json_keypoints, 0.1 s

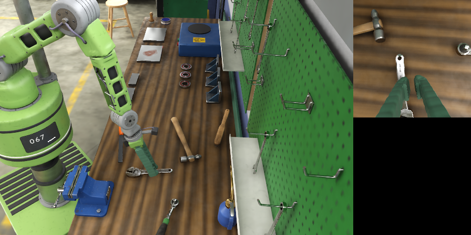R 518 311 60, 15 23 -96, 83 -55 0, 11. Camera 1223 -175 1093, -57 50 -66, 66 75 0
{"arm": {"points": [500.2, 283.5, 175.7, 505.4, 319.4, 60.4, 530.9, 302.6, 60.3]}}

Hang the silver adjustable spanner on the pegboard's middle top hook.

{"arm": {"points": [477.2, 285.5, 184.9, 467.5, 327.0, 68.4, 519.9, 291.0, 68.5]}}
